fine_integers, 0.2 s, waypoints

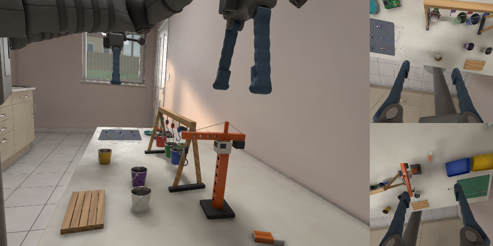R 451 -520 1120, 0 0 -100, -35 -94 0, 124. L 416 35 1105, 1 -1 -100, -32 -95 0, 119. Camera 151 -777 1114, 59 79 -18, 81 -58 8
45141,-51963,112037,30901,-5647,9,12400,41626,3454,110475,30936,-5115,219,11875

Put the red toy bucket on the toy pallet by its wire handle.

45143,-56177,112044,30710,-6595,7,12400,42668,2852,108994,30886,-3649,1172,8667
